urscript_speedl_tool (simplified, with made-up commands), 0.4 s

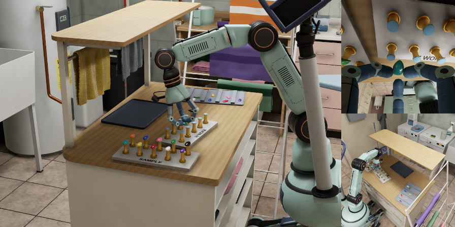R 58 667 1635, 31 95 -11, 77 -17 62, 17, tips 0 -18 133, 15 9 132, -12 7 130. Base. Camera 1600, 0 36 93, 100 0 0

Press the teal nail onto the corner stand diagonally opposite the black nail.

speedl(in_tool([-0.017, -0.024, 0.005, 0.02, -0.01, -0.01]), a=5)
rq_move(251)
set_thumb([0.000, 0.000, 0.000])
set_index([0.004, -0.003, 0.000])
set_middle([0.000, 0.000, 0.000])
set_base([0.000, 0.000, 0.000])
